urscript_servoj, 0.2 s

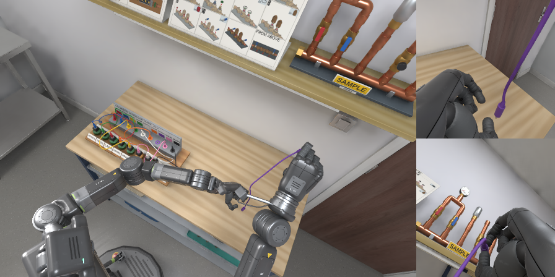R joints 139 33 -101 56 52 -8 58, 691 -218 1516, 94 29 -18, 17 5 98, 2, tips 17 34 106, 18 57 108, 7 45 62, -10 43 56, -22 42 51. L joints 94 2 -66 66 62 -56 76, 630 -173 1065, -2 -71 -71, -100 4 -2, 13, tips 17 -27 106, 17 -66 108, 6 -44 74, -10 -40 66, -21 -39 60. Torso joints 221. Base. Camera 236 -264 2035, 43 36 -83, 75 -66 10
servoj([2.4319, 0.5810, -1.7556, 0.9719, 0.9083, -0.1464, 1.0039]) # right
rq_move(250) # right
set_thumb([0.017, 0.034, 0.106]) # right
set_index([0.018, 0.057, 0.108]) # right
set_middle([0.007, 0.045, 0.062]) # right
set_ring([-0.010, 0.043, 0.056]) # right
set_little([-0.022, 0.042, 0.051]) # right
servoj([1.6350, 0.0420, -1.1474, 1.1499, 1.0737, -0.9822, 1.3206]) # left
rq_move(220) # left
set_thumb([0.017, -0.027, 0.106]) # left
set_index([0.017, -0.066, 0.108]) # left
set_middle([0.006, -0.044, 0.074]) # left
set_ring([-0.010, -0.040, 0.066]) # left
set_little([-0.021, -0.039, 0.060]) # left
set_torso([0.221])
set_base([0.000, 0.000, 0.0000])

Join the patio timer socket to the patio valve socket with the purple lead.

servoj([2.4293, 0.5801, -1.7506, 0.9725, 0.9042, -0.1494, 1.0049]) # right
rq_move(254) # right
set_thumb([0.018, 0.040, 0.104]) # right
set_index([0.019, 0.051, 0.105]) # right
set_ring([-0.010, 0.044, 0.055]) # right
servoj([1.6437, 0.0291, -1.1516, 1.1351, 1.0728, -0.9895, 1.3159]) # left
set_index([0.017, -0.067, 0.108]) # left
set_middle([0.006, -0.044, 0.075]) # left
set_little([-0.021, -0.039, 0.059]) # left
set_base([0.000, 0.000, -0.0001])
